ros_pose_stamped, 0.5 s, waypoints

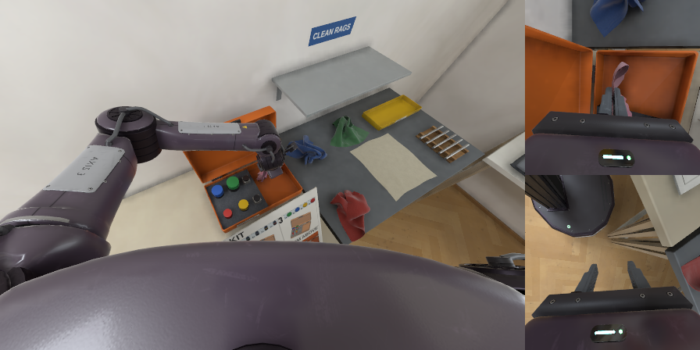R 103 -338 -10, 20 15 -97, 98 -2 20, 55. L 511 -32 122, 45 -4 -89, -81 -44 -39, 3. Base. Head 0 60. Camera 121 -3 728, 49 0 -87, 0 -100 0
right_pose: {position: {x: 0.1028, y: -0.3376, z: -0.0096}, orientation: {x: 0.702, y: 0.700, z: 0.127, w: 0.019}}
right_gripper: {position: 0.0547}
left_pose: {position: {x: 0.5111, y: -0.0316, z: 0.1221}, orientation: {x: -0.824, y: 0.517, z: -0.207, w: 0.108}}
left_gripper: {position: 0.0029}
base: {forward: 0.0000, left: 0.0000, turn_left: 0.000}
head: {pan: 0.001, tilt: 1.051}

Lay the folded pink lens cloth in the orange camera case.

right_pose: {position: {x: 0.1026, y: -0.3375, z: -0.0096}, orientation: {x: 0.702, y: 0.700, z: 0.127, w: 0.019}}
left_pose: {position: {x: 0.4683, y: -0.0552, z: 0.0585}, orientation: {x: -0.837, y: 0.515, z: -0.177, w: 0.057}}
left_gripper: {position: 0.0056}
